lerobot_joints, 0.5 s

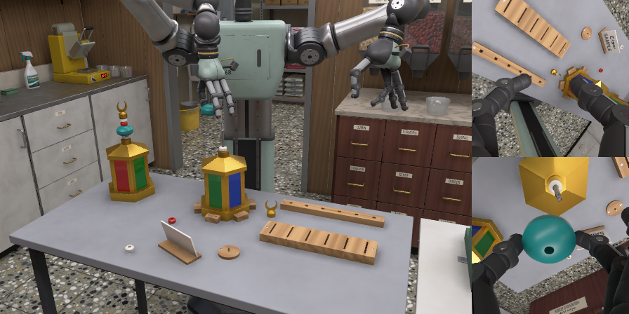R joints 137 23 -110 122 -66 35 148, 412 -67 1182, 2 1 -100, 76 65 2, 49, tips 0 -36 145, 23 77 145, 0 31 146, -23 78 145. L joints 150 67 -130 103 -76 33 -124, 523 358 1243, 26 -35 -90, 23 -88 41, 40, tips 0 30 145, 23 -103 129, 0 -28 147, -23 -102 129. Torso joints 803. Base. Camera 1613 141 1489, -93 -10 -36, -10 99 -2
{"right_j1.pos": 136.7, "right_j2.pos": 23.3, "right_j3.pos": -110.1, "right_j4.pos": 121.7, "right_j5.pos": -66.1, "right_j6.pos": 34.5, "right_j7.pos": 148.3, "right_grip.pos": 39, "right_thumb_x.pos": 0.0, "right_thumb_y.pos": -35.6, "right_thumb_z.pos": 144.8, "right_index_x.pos": 23.0, "right_index_y.pos": 77.3, "right_index_z.pos": 144.9, "right_middle_x.pos": 0.0, "right_middle_y.pos": 30.9, "right_middle_z.pos": 146.4, "right_ring_x.pos": -23.0, "right_ring_y.pos": 78.0, "right_ring_z.pos": 144.7, "left_j1.pos": 150.4, "left_j2.pos": 66.6, "left_j3.pos": -129.8, "left_j4.pos": 103.3, "left_j5.pos": -75.8, "left_j6.pos": 33.2, "left_j7.pos": -124.3, "left_grip.pos": 32, "left_thumb_x.pos": 0.0, "left_thumb_y.pos": 29.6, "left_thumb_z.pos": 144.9, "left_index_x.pos": 23.0, "left_index_y.pos": -102.6, "left_index_z.pos": 129.2, "left_middle_x.pos": 0.0, "left_middle_y.pos": -27.9, "left_middle_z.pos": 146.6, "left_ring_x.pos": -23.0, "left_ring_y.pos": -102.1, "left_ring_z.pos": 129.3, "t1.pos": 803.2, "forward.pos": 0.0, "left.pos": 0.0, "turn_left.pos": 0.0}

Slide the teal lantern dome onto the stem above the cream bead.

{"right_j1.pos": 133.3, "right_j2.pos": 19.1, "right_j3.pos": -108.7, "right_j4.pos": 121.2, "right_j5.pos": -64.0, "right_j6.pos": 31.3, "right_j7.pos": 147.0, "right_grip.pos": 27, "right_thumb_x.pos": 0.0, "right_thumb_y.pos": -17.0, "right_thumb_z.pos": 140.8, "right_index_x.pos": 23.0, "right_index_y.pos": 77.4, "right_index_z.pos": 144.8, "right_middle_x.pos": 0.0, "right_middle_y.pos": 4.8, "right_middle_z.pos": 138.1, "right_ring_x.pos": -23.0, "right_ring_y.pos": 77.7, "right_ring_z.pos": 144.8, "left_j1.pos": 150.4, "left_j2.pos": 66.6, "left_j3.pos": -129.8, "left_j4.pos": 103.4, "left_j5.pos": -75.8, "left_j6.pos": 33.2, "left_j7.pos": -124.2, "left_grip.pos": 32, "left_thumb_x.pos": 0.0, "left_thumb_y.pos": 29.8, "left_thumb_z.pos": 144.9, "left_index_x.pos": 23.0, "left_index_y.pos": -102.0, "left_index_z.pos": 129.4, "left_middle_x.pos": 0.0, "left_middle_y.pos": -28.5, "left_middle_z.pos": 146.5, "left_ring_x.pos": -23.0, "left_ring_y.pos": -101.4, "left_ring_z.pos": 129.9, "t1.pos": 803.3, "forward.pos": -0.1, "left.pos": 0.0, "turn_left.pos": 0.0}
